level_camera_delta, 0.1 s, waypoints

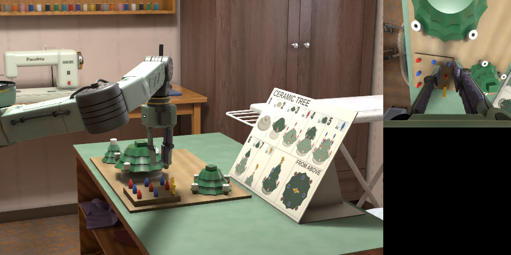R -89 432 1574, 0 100 0, 89 0 46, 28. Base. Camera 535, 0 22 98, 100 0 0

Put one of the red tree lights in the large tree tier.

R512511477499501500500 B500500500
